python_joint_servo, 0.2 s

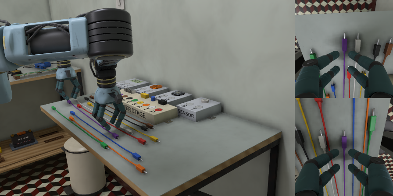R joints 98 50 -113 123 -94 69 75, 384 -148 840, 0 7 -100, -100 5 0, 18, tips 19 -17 131, 19 17 131, -19 17 131, -19 -17 131. L joints 85 72 -98 119 -95 77 45, 403 270 841, 0 -7 -100, 100 -5 0, 17, tips 19 17 131, 19 -17 131, -19 -17 131, -19 17 131. Torso joints 646. Base. Camera -4 -941 1199, 54 78 -30, 81 -58 -7
right.servo_j([1.716, 0.879, -1.976, 2.143, -1.637, 1.209, 1.302])
right.gripper.move(0.018)
right.move_thumb(0.019, -0.017, 0.131)
right.move_index(0.019, 0.017, 0.131)
right.move_middle(-0.019, 0.017, 0.131)
right.move_ring(-0.019, -0.017, 0.131)
left.servo_j([1.485, 1.255, -1.714, 2.080, -1.658, 1.339, 0.779])
left.gripper.move(0.017)
left.move_thumb(0.019, 0.017, 0.131)
left.move_index(0.019, -0.017, 0.131)
left.move_middle(-0.019, -0.017, 0.131)
left.move_ring(-0.019, 0.017, 0.131)
torso.move(0.646)
base.move(0.000, 0.000, 0.000)

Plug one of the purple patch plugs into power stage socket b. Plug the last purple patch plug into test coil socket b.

right.servo_j([1.685, 0.875, -1.995, 2.132, -1.675, 1.182, 1.304])
right.gripper.move(0.009)
right.move_thumb(0.019, -0.012, 0.131)
right.move_index(0.019, 0.013, 0.131)
right.move_middle(-0.019, 0.013, 0.131)
right.move_ring(-0.019, -0.013, 0.131)
left.servo_j([1.455, 1.237, -1.729, 2.056, -1.684, 1.304, 0.778])
left.gripper.move(0.009)
left.move_thumb(0.019, 0.013, 0.131)
left.move_index(0.019, -0.013, 0.131)
left.move_middle(-0.019, -0.013, 0.131)
left.move_ring(-0.019, 0.013, 0.131)
